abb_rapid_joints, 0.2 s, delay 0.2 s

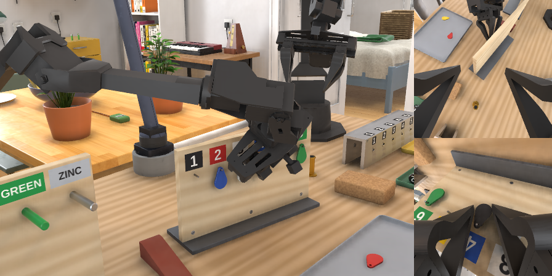R joints 45 45 53 43 89 -141, 342 5 103, -54 43 -72, -10 -89 -45, 26. L joints 45 -16 118 21 41 154, 303 157 216, 26 -60 -76, -88 -47 7, 66. Camera 847 -529 402, -74 60 -32, 64 77 -3
T_ROB_R: MoveAbsJ [44.6,45.5,53.1,43.2,88.8,-141.4], vmax, fine, tool0;
T_ROB_R: g_MoveTo 26.1;
T_ROB_L: MoveAbsJ [45.2,-15.6,117.6,20.9,41.3,153.5], vmax, fine, tool0;
T_ROB_L: g_MoveTo 66.0;

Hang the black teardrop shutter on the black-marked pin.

T_ROB_R: MoveAbsJ [45.0,46.9,50.9,43.0,89.2,-140.6], vmax, fine, tool0;
T_ROB_R: g_MoveTo 25.9;
